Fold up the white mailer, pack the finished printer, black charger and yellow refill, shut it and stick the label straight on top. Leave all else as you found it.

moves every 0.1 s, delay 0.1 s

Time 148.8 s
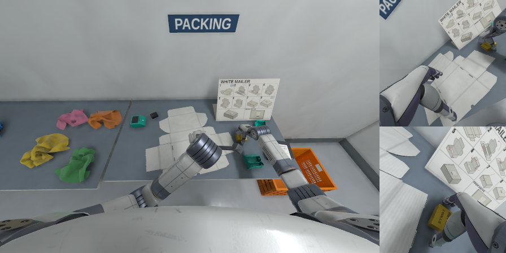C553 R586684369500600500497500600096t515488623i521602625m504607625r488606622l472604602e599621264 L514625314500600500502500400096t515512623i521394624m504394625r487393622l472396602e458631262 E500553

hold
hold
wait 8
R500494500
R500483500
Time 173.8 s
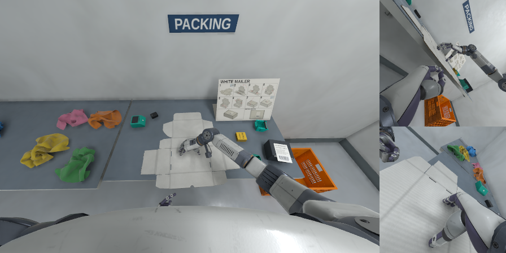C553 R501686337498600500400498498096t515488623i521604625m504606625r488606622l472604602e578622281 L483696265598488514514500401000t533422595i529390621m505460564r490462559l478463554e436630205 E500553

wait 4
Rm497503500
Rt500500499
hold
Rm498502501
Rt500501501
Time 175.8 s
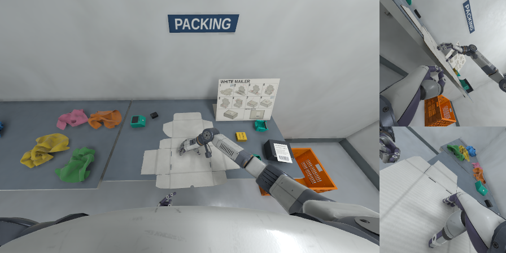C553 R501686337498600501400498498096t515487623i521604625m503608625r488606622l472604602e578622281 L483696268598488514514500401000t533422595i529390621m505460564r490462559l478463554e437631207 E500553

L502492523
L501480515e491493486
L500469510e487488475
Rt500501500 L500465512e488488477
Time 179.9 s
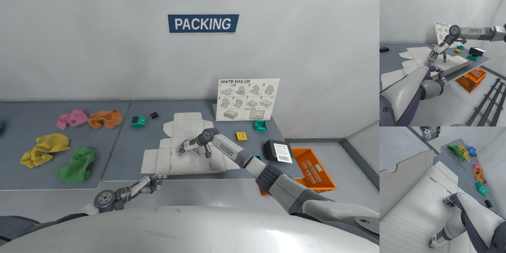C553 R500686337498600501400498498096t515488623i521606624m504606625r488606622l472604602e578622281 L465669281573566486470514406000t533422595i528390621m505460564r490462559l478463554e384602206 E500553

Rm500498502
hold
hold
hold
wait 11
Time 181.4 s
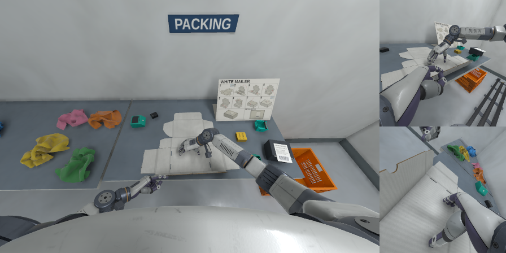C553 R500686337498600501400498498096t515488623i521606624m504606625r488606622l472604602e578622281 L465669281573566486470514406000t533422595i528390621m505460564r490462559l478463554e384602206 E500553

hold
L487491504503504504500
R502504498 L475483507508509509500
R502497496499501497500 L469480510511511511500
R502490490499502497500 L470483512511511511500
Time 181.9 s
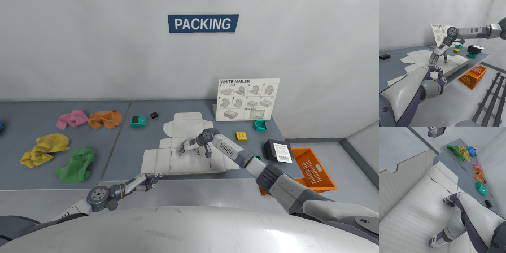C553 R501685336499600500400499498096t515488623i521606624m504606626r488606622l472604602e579622280 L457664283565575486459519411000t533422595i528390621m505460564r490462559l478463554e378595208 E500553

R502490475m501499500 L471488516512511510500
R502496461m500501499 L474494519514511509500
R503501454500500500500 L476499528515510508500
R502502456 L476503537515509507500e504515516
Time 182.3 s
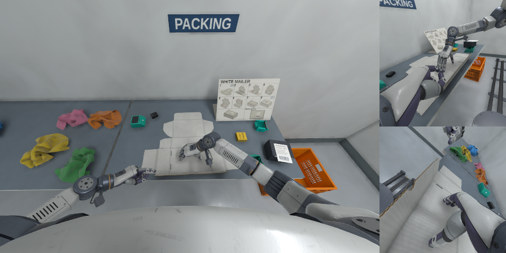C553 R502683322500600500400500499096t515488623i521606624m504605626r488606622l472604602e586624272 L445661292552585493442528423000t533422595i528390621m505460564r490462559l478463554e375593212 E500553

R501504465 L478505546515508507500e506521523
R501504475m500501500 L480506551515508506500e509525528
R501502479 L484506553514508505500e512527533
R500500478500501500500 L488507554513508504500e516528537
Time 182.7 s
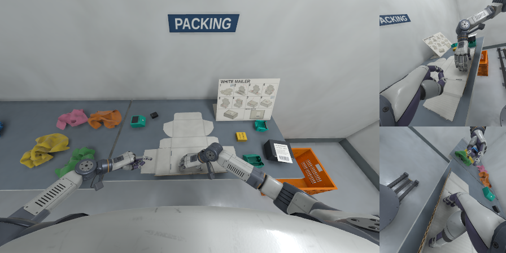C553 R503684310500600500400500499096t515488623i521606624m504606626r488606622l472604602e591625264 L436663312544590506431538438000t533422595i528390621m505460564r490462559l478463554e379602223 E500553

R500500476 L493511554512507502500e521530540
R500501476499501500500t500499500 L497516552512505501500e526529542
R499501476499501500500 L500522551512504499500e531528543
R499501476 L502527549511503498500
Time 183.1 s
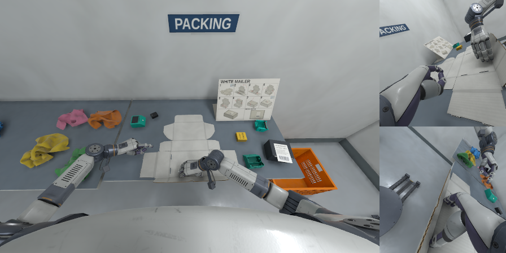C553 R502684299500600500400500501096t514487623i521606624m504606626r488606622l472604602e594626257 L434671338545588519426548453000t533422595i528390621m505460564r490462559l478463554e389615241 E500553

R500501476500501500500 L505529544510501497500
R500500478t502500500 L506527537508500497500
R500500485500501500500 L505518522505500499500
Rt503500500
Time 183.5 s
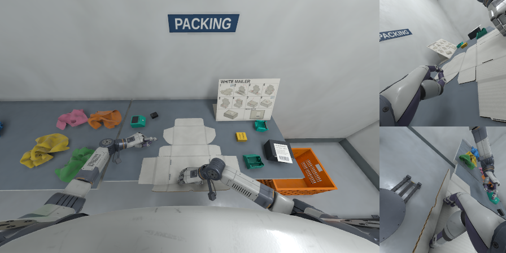C553 R502684291500600500400500502096t514488623i521606624m504606626r488606622l472604602e595627251 L436680351548584527427555459000t533422595i528390621m505460564r490462559l478463554e402621257 E500553

hold
hold
Rt502501500
hold
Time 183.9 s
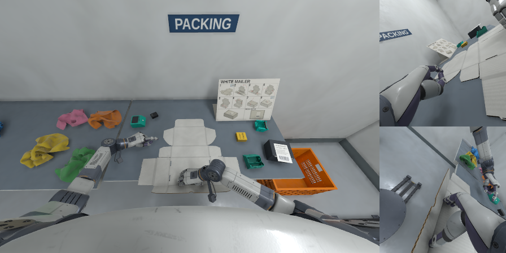C553 R503684291500600500400500503096t515488623i521606624m504606626r488606622l472604602e596627252 L436680351547584527427554459000t533422595i528390621m505460564r490462559l478463554e402621257 E500553

R500500500t502502500
Rt502504501 L500500499
hold
Rt501504501
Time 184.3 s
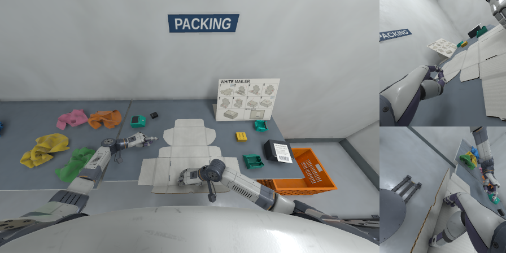C553 R503684291500600500400500502096t516490623i521606624m504606626r488606622l472604602e596627252 L436680351547584527427554459000t533422595i528390621m505460564r490462559l478463554e402622257 E500553

hold
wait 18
R502499507500504500500
R503497515500509500500
R505497517500513501500t500498500
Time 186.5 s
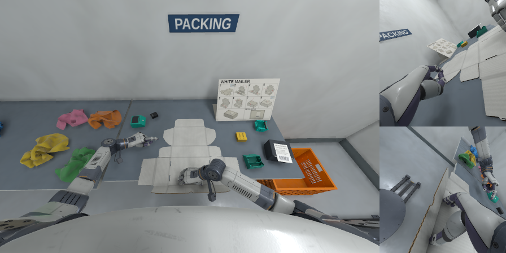C553 R503684294500600500400500508096t517493623i521606624m504606626r488606622l472604602e595627252 L436680351547584527427554459000t533422595i528390621m505460564r490462559l478463554e402622257 E500553

R506499513500516500500t499496500
R507500510500518500500t499496500
R507499510501518500500t499497500
R507500509501518500500
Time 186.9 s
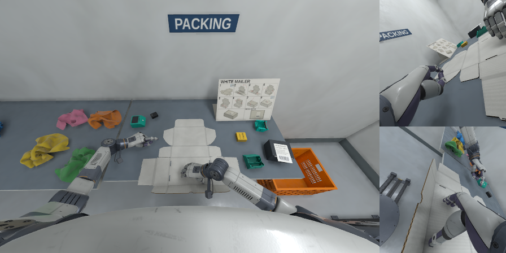C553 R506683300500600500405500532096t516488623i521606624m504606626r488606622l472604602e595628246 L436680351547584527427554459000t533422595i528390621m505460564r490462559l478463554e402622257 E500553

R507501508500517500500
R505504506500512500500
R503507504501508500500
R501508501505504500500
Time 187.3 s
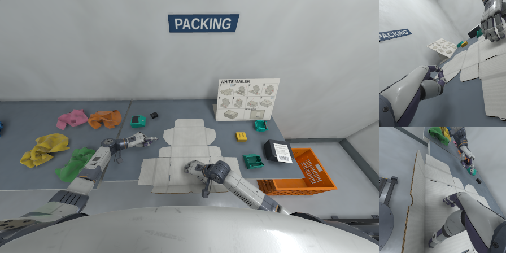C553 R508685302500600501414499551096t515488623i521606624m504606626r488606622l472604602e592629239 L436680351547584527427554459000t533422595i528390621m505460564r490462559l478463554e402622257 E500553

R500507498509501499500 L500502501500500499500
R500503497513500499500 L501513504501500498500
R500502496516500499500 L504525509502500496500
R501502495518500500500 L515528513502501496500
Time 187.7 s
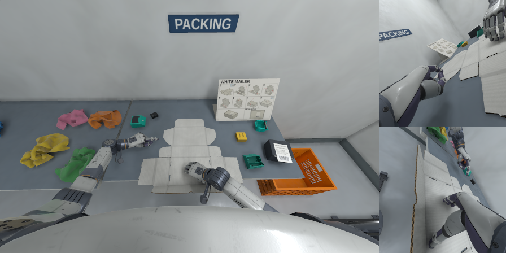C553 R508686302501598517414492550096t515486622i521606624m504607626r488606622l472604602e592629232 L437685353550582528429557459000t533422595i528390621m505460564r490462559l478463554e407622263 E500553

R501502496517500500500t500502501 L526522517501502498500
R501503497511500500500 L534512516500503500500
Rt501503501 L536505513500504501500
L534502510500504501500
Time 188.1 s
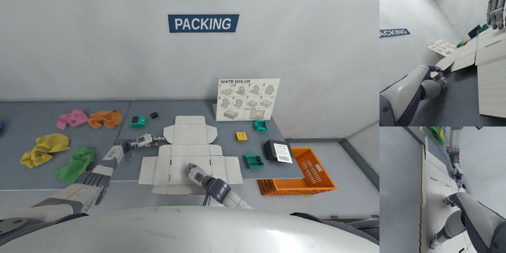C553 R508685302502595533414485549096t513486622i521606624m504607626r488606622l472604602e590629223 L451691359553581527428559464000t533422595i528390621m505460564r490462559l478463554e417622275 E500553

R502504501501498500500t503503501 L532501509500504501500
R502503503502495495500t503504501 L531501508500504500500
R503503506503491490500 L529501506500504500500
R502502508504489488500t501504501 L518500504
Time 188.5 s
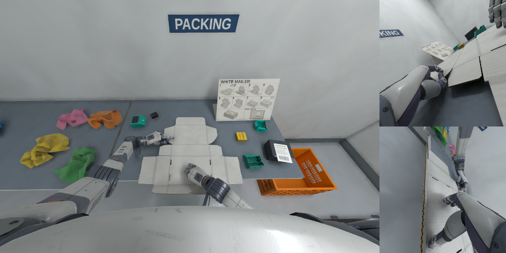C553 R508685302507594535410491543096t517487622i521606624m504607626r488606622l472604602e590629226 L462691362554581524426559468000t533422595i528390621m505460564r490462559l478463554e424621281 E500553

R502502507506488488500 L506500502
R501502506508487490500t500502501
R501502505508486493500t499499500
R502503506509485497500t498498500
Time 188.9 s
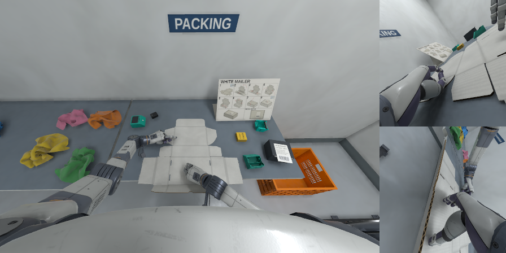C553 R509686305513588546403501526096t517490624i521606624m504607626r488606622l472604602e593629233 L464691362554581524426559468000t533422595i528390621m505460564r490462559l478463554e425621281 E500553

R502505507509484499500
R503506507508484501500
R503507507507486503500
R502506505504491502500
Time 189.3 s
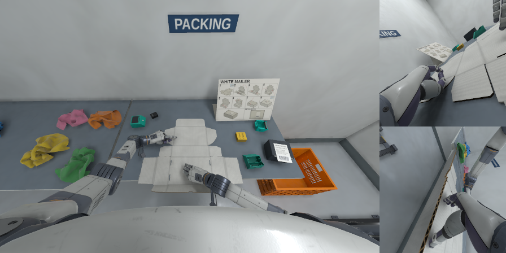C553 R509686308500581558400497504096t514487623i520607624m504607626r488606622l472604602e601625241 L463691362554581524426559468000t533422595i528390621m505460564r490462559l478463554e425621281 E500553

Ri502499501
Rt503502501i503498501
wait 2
Rt504504502i503499501
hold
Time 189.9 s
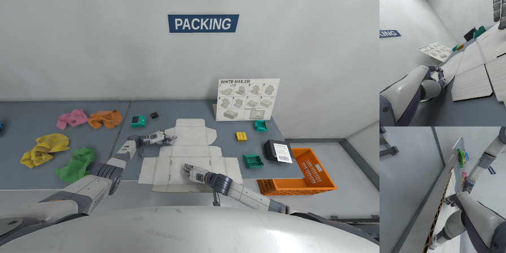C553 R509686309498581559400496501096t514486622i520606624m504607626r488606622l472604602e602624243 L463691362554581524426559468000t533422595i528390621m505460564r490462559l478463554e425621281 E500553

Rt504505502i504498501 L500501501
Rt504505502
hold
Rt504506502
hold
Rt504506502
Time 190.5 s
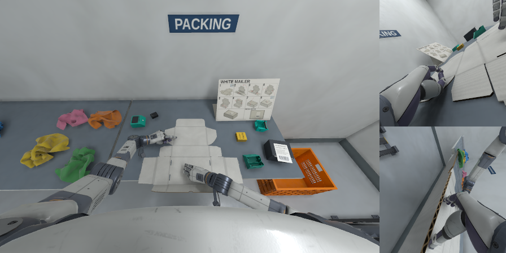C553 R509686309498581559400496501096t514486622i521606624m504607626r488606622l472604602e602624243 L464691362554581524426559468000t533422595i528390621m505460564r490462559l478463554e425621281 E500553

Rt504507502 L501492501499502500500
L501476499500507500500e484500492
Rt505507503 L501463494500512500500e476499489
Rt505508503 L502458487500515500500e475497489
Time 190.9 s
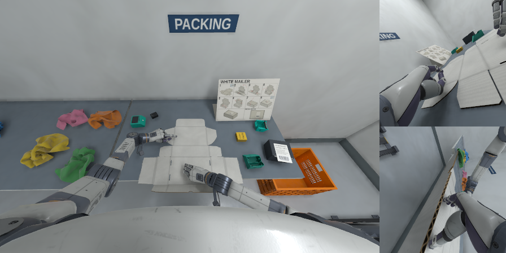C553 R509686309498581559400497501096t514486622i521607624m504607626r488606622l472604602e602624243 L464680360556581517422558477000t533422595i528390621m505460564r490462559l478463554e420621279 E500553

Ri503497501 L503461480499516500500e477497490
L503466474499518500500
Rt505508503 L503474468499519501500
L504481465500519503500
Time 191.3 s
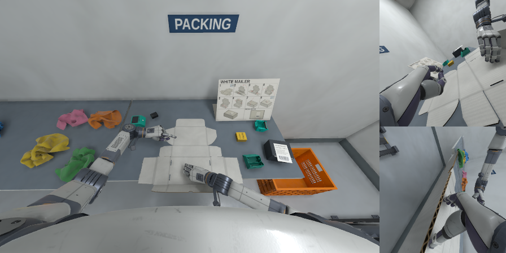C553 R509686309498581559400496501096t515487623i521607624m504607626r488606622l472604602e602624243 L465668350557582504418557495000t533422595i528390621m505460564r490462559l478463554e411619274 E500553

Rt505508503i503496502 L504489465500519505500
L505496466500519506500
L506503467500515509500
L505509467502508513500
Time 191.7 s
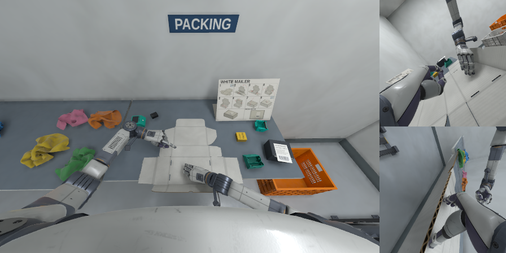C553 R509686309498581559400496501096t515487623i521606624m504607626r488606622l472604602e602624243 L467666334548587491414549516000t533422595i528390621m505460564r490462559l478463554e406619270 E500553

Rt505509503 L503512470503502514500
L501513476502498513500e483498481
L501511485501497509500
Rt506509503 L500506494501499504500
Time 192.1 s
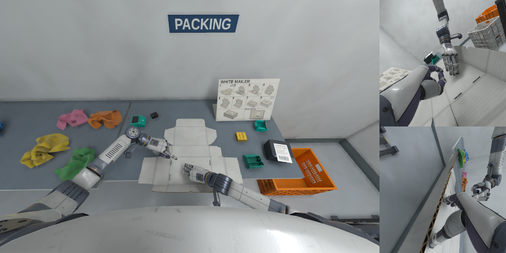C553 R509686309498580559400496501096t515487623i521606624m504607626r488606622l472604602e603624244 L468671324531595494407532517000t533422595i528390621m505460564r490462559l478463554e399618263 E500553

L498502506500499500500
L494502520499497498500
L490504530499495497500
Ri502496502 L484507535500493498500
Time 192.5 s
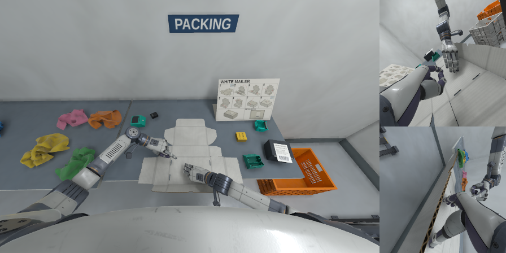C553 R509686309498580559400496501096t515487623i521606624m504607626r488606622l472604602e602624243 L466672330533594495407533513000t533422595i528390621m505460564r490462559l478463554e401618266 E500553

Rt506509502i502496501 L478513533500491499500
Rt506510502 L474519528500490500500
L469522521500489501500
L463522514500489502500
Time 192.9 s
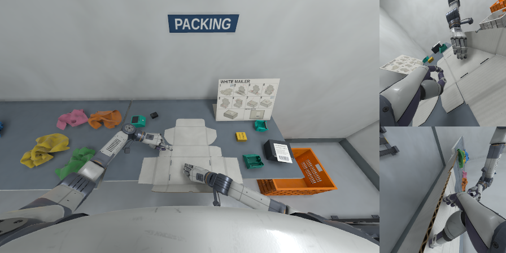C553 R509686309498580559400497501096t515487622i521607624m504607626r488606622l472604602e602624243 L455679342534594499406534500000t533422595i528390621m505460564r490462559l478463554e404618270 E500553

Rt506510503 L462517508499490503500
L464512503498492504500
L474507501497494503500
Ri502495502 L488503500
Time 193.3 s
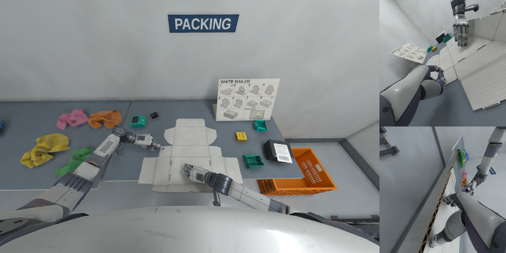C553 R509686309498580559400497501096t515488623i521606624m504607626r488606622l472604602e603624244 L440684343530595500405530487000t533422595i528390621m505460564r490462559l478463554e401616269 E500553

Rt507509503i501494502
hold
L500501501
Ri501493502
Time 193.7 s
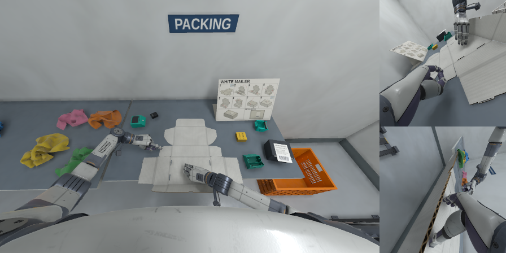C553 R509686309497581559400496501096t515489623i521606624m504607626r488606622l472604602e603624244 L440684343530595500405530487000t533422595i528390621m505460564r490462559l478463554e401616269 E500553

R500504501i501492502 L499500501500499500500
R499497501494502500500i501491503 L497496505502496497500
R497490500488503499500i501491503 L493492509504491493500
R493490496483502499500t505504501i501495501 L492492510504488490500
R491494491481501500500t499497500i500505499 L493494509504487490500
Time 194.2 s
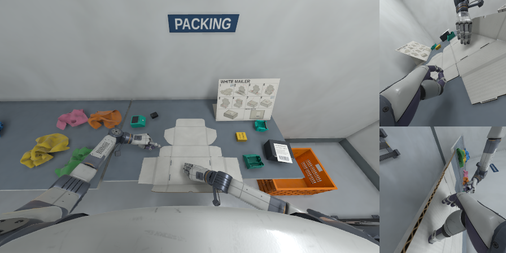C553 R508683308500588547400498503090t521496626i522597627m504607626r488606622l472604602e603623249 L438682346537593508410538479000t533422595i528390621m505460564r490462559l478463554e400617266 E500553

R492498487481500501500t495493498i499508498 L494496507504486491500
R492499485481500501500t494493498i499508498 L496497507504485491500e500506484
R492500484481500500500 L498499505504485491500
R492501484481500500500t498497499 L498501505504486493500
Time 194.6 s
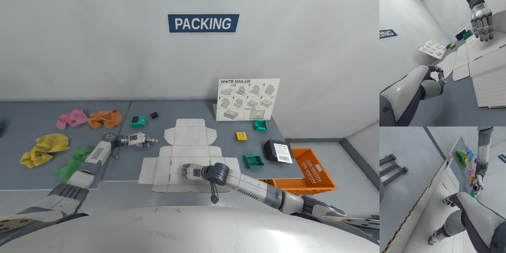C553 R505683302500597525400499504096t516490624i521605625m504607626r488606622l472604602e602622257 L437680349545587520420549465000t533422595i528390621m505460564r490462559l478463554e401620260 E500553

R493503483482500500500 L499502502502491496500
R494504483485500500500 L499501501
R497503486491500500500
R499501489496499500500
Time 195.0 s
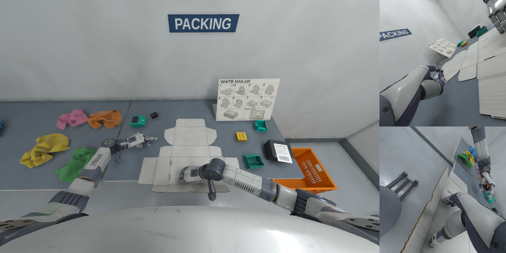C553 R503685294500600502400500504096t515488623i521605624m504607626r488606622l472604602e599622261 L436680350547584527427554458000t533422595i528390621m505460564r490462559l478463554e402622257 E500553

R500500490
R501501490500499500500
R501501493
Ri500501500
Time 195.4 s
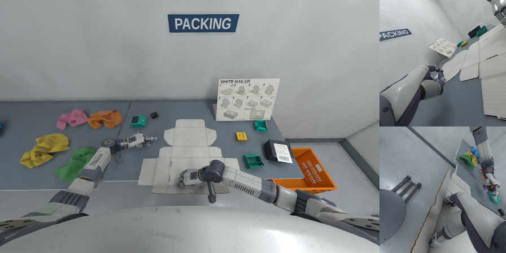C553 R503685290500600500400500503096t515488623i521606624m504607626r488606622l472604602e600622259 L436680350547584527427554458000t533422595i528390621m505460564r490462559l478463554e402622257 E500553

hold
Rt501500500i501501500 L500500500
hold
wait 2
Rt501500500 L500500499
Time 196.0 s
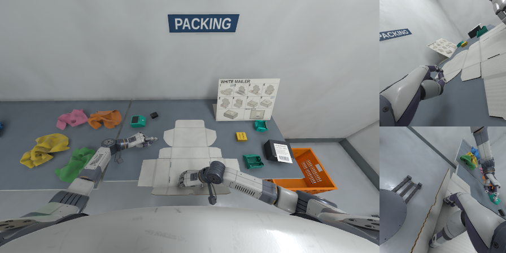C553 R503685290500600500400500503096t515488623i521606624m504607626r488606622l472604602e600622259 L436680350547584527427554458000t533422595i528390621m505460564r490462559l478463554e402622257 E500553

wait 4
Rt502500500
Ri501500500
hold
hold
